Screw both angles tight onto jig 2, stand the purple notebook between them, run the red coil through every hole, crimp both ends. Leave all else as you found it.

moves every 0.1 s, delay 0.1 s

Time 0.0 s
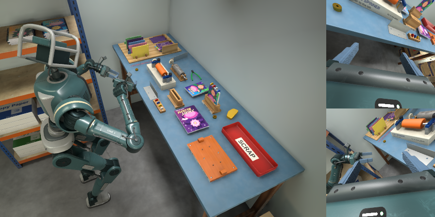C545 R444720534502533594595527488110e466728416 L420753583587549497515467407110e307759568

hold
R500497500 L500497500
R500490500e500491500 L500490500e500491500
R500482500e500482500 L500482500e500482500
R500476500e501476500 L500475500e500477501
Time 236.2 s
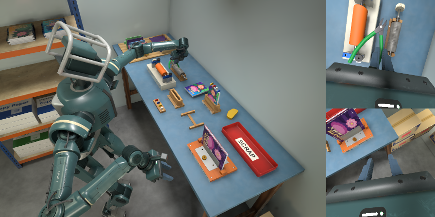C545 R510714365563577509513500401039e418686313 L526730595483590539592501538008e460690571

L503498487497501498500
L506495472494502495500
L510493456491503492500
L512491445488504491500
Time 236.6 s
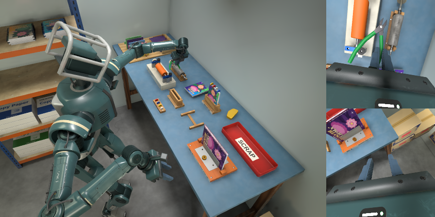C545 R510714365564577509513500401039e418686313 L528728585490594533593497536008e459690572

L513490438487504490500
L514489437486504489500
L514489437486505488500
L514489436486505488500
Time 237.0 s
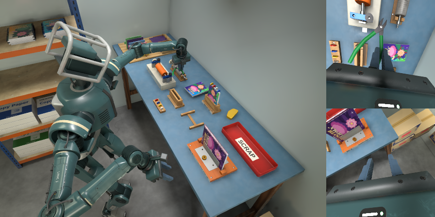C545 R510714365563577509513500401039e418686313 L533724559507599514594489531008e460690571

L514489436487505489500
L514489436487505489500
L514488436486505488500
R501499502501500500540 L514488437486504488500e509502494
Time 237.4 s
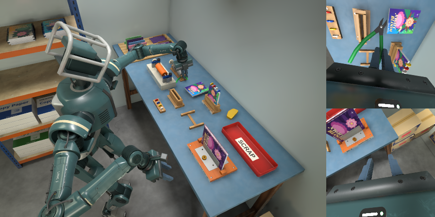C545 R510714365563577509513500401039e418686313 L539719532524597494594478528008e464692569

R504497511506503501540 L514488438487504488500
R508494522512506502540 L513487437487505488500
R514490536519509505540 L513487437487505488500
R518486546525512507533 L513487438487504488500
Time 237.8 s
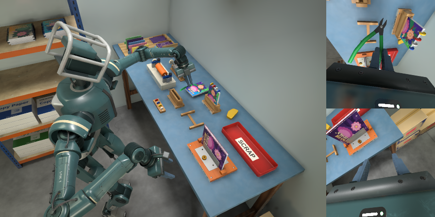C545 R513712374562577516505517402068e426686315 L544714505539588475591468527008e470694564

R521484552528513508500 L514487438488504488500
R521484554528514510500 L513486438488504487500
R520483554528514511500e544499521 L513486438487504487500
R520483554527513512500e541498523 L513486438487504487500
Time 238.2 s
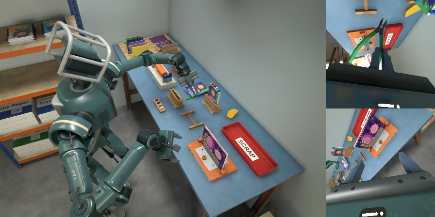C545 R522705397556575535481553417092e445687322 L550708479552574457585457529008e478699556

R520483553527513514500 L512486438488504487500
R520483552527512516500 L511487440488504487500
R520484552526512517500 L510491448489503488500
R519486550525512518500 L509497459490503490500e508513481
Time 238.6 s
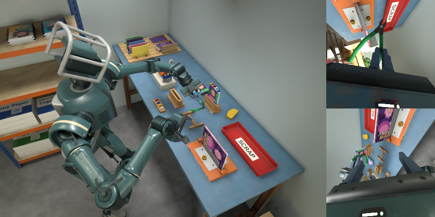C545 R530698419548570553454572448092e461687334 L554703454561555443578447533008e486704544

R518493541520509515500 L506510475493502493500e501513491
R518501530514506510500 L503519489496501495500
R516509521508504506500 L501515497
R513512514505503504500
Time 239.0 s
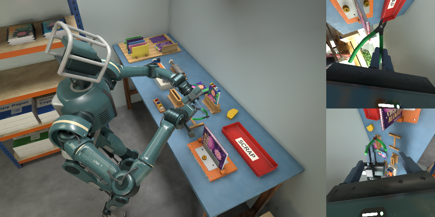C545 R538698433542565563437571469092e470689344 L556708447563546438575444535008e485710542

R508509507503502502500 L500500500
hold
R500500500500500500500
hold
hold
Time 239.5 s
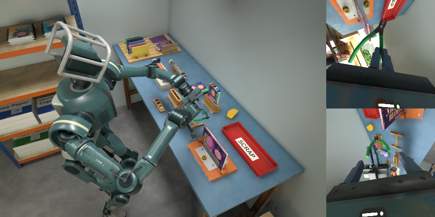C545 R540700435542564564435571472092e471691346 L556708447563546438575444535008e485709542

hold
hold
L501500501
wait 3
R502507502 L496502496499501501500
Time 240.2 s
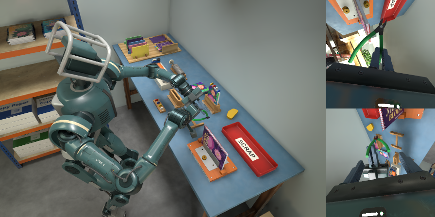C545 R539700435542564564435571472092e471691346 L556708447563546438575444535008e485709542

R504515505 L491504492498501502500e499509495
R504520507 L490505490498501502500e499513493
R504519507501500500500 L491505491498501502500e499513492
R505516504 L493504491498501502500e500511491
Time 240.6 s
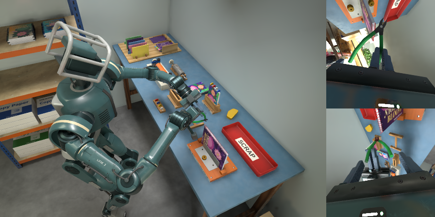C545 R541707438542564565435571473092e471694347 L553710443561546436577447535008e485714539

R506512500 L495503491499500502500e500510491
R507509497 L498503492e501509489
R507507497499500501460 L501502493e501508490
R506502499498500503460 L502502496
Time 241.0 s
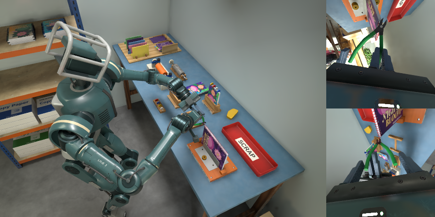C545 R544712437542564565434570472091e472696348 L552711440560547435578448535008e485718535

R505498501497499505460
R504496502496499507460
R505495502496499508460
R505496502496499508490
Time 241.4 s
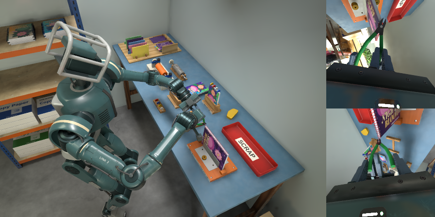C545 R546710438534571562429562468055e475692353 L552712440560547436578448536008e485718535

R504496502496499507460
R503497502497499504460
R501498501499500501540
R500500500500500500540
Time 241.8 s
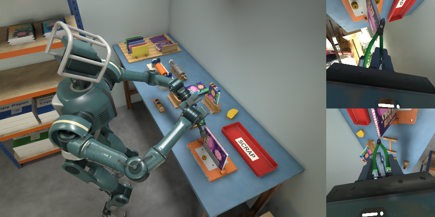C545 R547709438529575559425556465041e478689357 L552711440560547435578449536008e485718535

R499501499501500499540
R498502499502501497540
R497503499503501495533
R496503498503501493500
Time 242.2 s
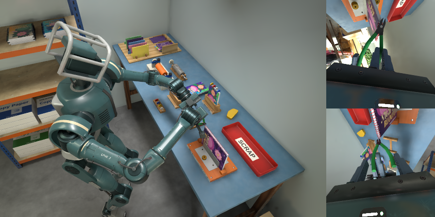C545 R546710438532573561427560467077e476691355 L552711440560547435578449535008e485718535

R496503497504501492500
R495504497505501492500
R495504499505501493500 L499499501
R496500506 L499497506
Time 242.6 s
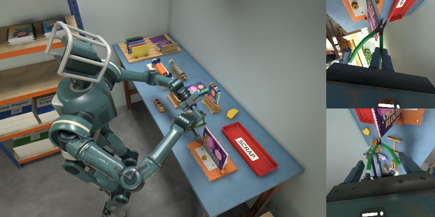C545 R544712437541565564434570472092e472696349 L552711440560547435578448535008e485718535

R499496513 L500494513
R504491517 L504491517
R508490515 L508490515
R507493509 L507493509
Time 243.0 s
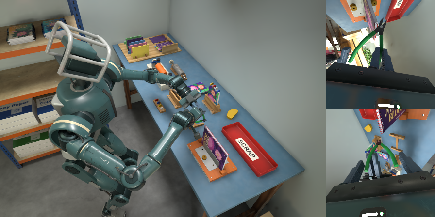C545 R546709443541564565434570473092e475694353 L553708445560547435578449535008e484716538

hold
L500499500
R499499500500500499500
hold
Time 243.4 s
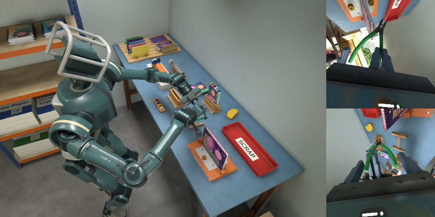C545 R546708444542564565435571473092e476694354 L554708446560547436578448535008e484715539

R500500500
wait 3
R501500500
hold
hold
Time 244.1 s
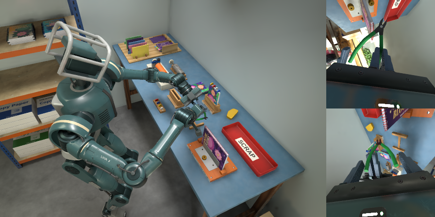C545 R546708444542564565435571473092e476694354 L554708446560547436578448535008e484715539

hold
R504500489 L504500489
R509500478 L510500478
R514500465 L515500466
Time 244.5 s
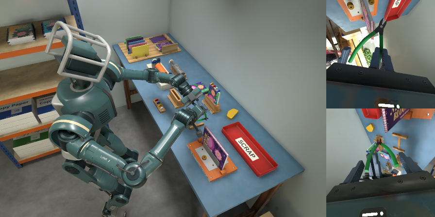C545 R548708439542564565435571472092e475694352 L556708442560547435578449535008e487716534

R517500458 L518500459
R518499455 L518499455
R519499455500501500500 L518499454e515489458
R519499455 L519500455
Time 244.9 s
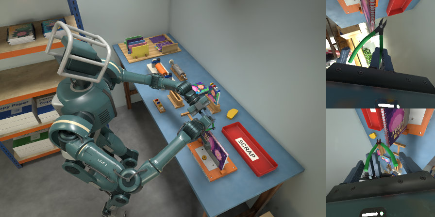C545 R556708421542564565435571473092e472695347 L563708424560547435578449535008e493713517

R518499455 L519499456499500500500
R519498454 L519499455
R518499456 L518499456500500500500
R515499464 L515500464
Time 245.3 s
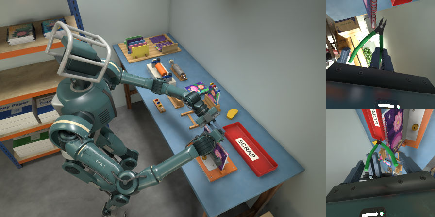C545 R563708402542564565434570473092e471693346 L571707405560547435578449535008e496707498

R511500474 L511500474500500500500
R506500487 L506500487
L502499496
hold
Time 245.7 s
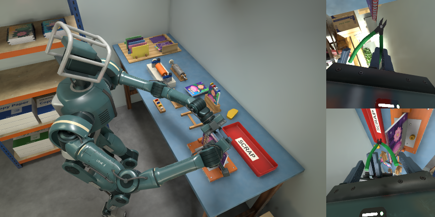C545 R566708395542564565434570473092e472692347 L574707398560547435578449535008e496704489

hold
R496502492500500499500 L497501492
R493505484 L494503484
R494507482 L494505482500499499500
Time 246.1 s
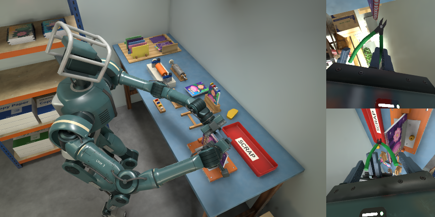C545 R565708392542564564435571473092e470693345 L573708395560547435578449535008e496704487

R497508487 L497507487
R502509494 L502509495
R505509499499499500460 L504509499
R506505501498499502460 L504505500
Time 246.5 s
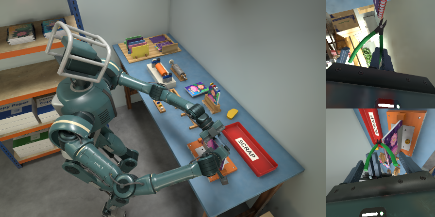C545 R565712389542564565435571472090e469695344 L573711391561546436577448536008e495704484

R505499502497499505460
R505495502496499507460 L500500500
R505496503495499508490
R505497503495499508460
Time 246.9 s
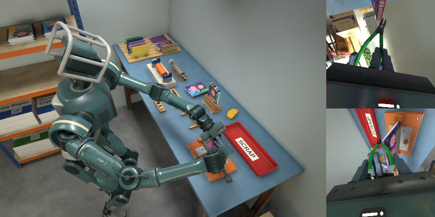C545 R567711389535571561429563467062e475688351 L574711391561546436577448536008e495704484

R505496502496499507460
R503497502498500504460
R501499501499500502540
R499500499500500500500
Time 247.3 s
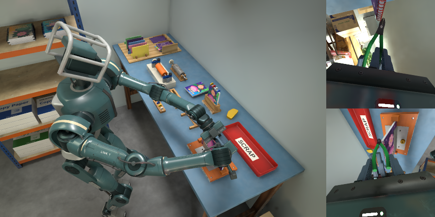C545 R568710390529575559425556465038e479683359 L573711391561546436578448536008e495704484

R499500499500500499500
R498501499502501497500
R497502499503501495500
R496504497504501493500
